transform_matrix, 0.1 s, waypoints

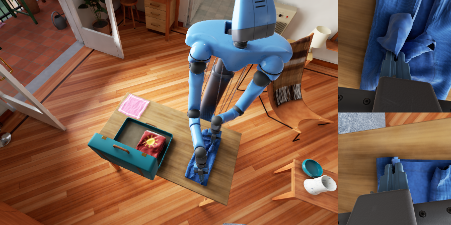R 697 -17 30, 55 27 -79, 3 -95 -31, 3. L 409 30 41, 35 13 -93, -11 -98 -18, 4. Base. Camera 998 -238 1310, -52 -8 -85, -22 97 4
right matrix: 0.836 0.026 0.548 0.697 -0.147 -0.952 0.269 -0.017 0.529 -0.305 -0.792 0.030; gripper: 0.003
left matrix: 0.931 -0.109 0.349 0.409 -0.163 -0.978 0.130 0.030 0.327 -0.178 -0.928 0.041; gripper: 0.004
base: 0.000 0.000 0.000

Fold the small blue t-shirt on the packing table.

right matrix: 0.838 0.021 0.545 0.697 -0.145 -0.955 0.259 -0.020 0.526 -0.296 -0.797 0.030; gripper: 0.017
left matrix: 0.931 -0.109 0.349 0.409 -0.163 -0.978 0.130 0.027 0.327 -0.178 -0.928 0.040; gripper: 0.017
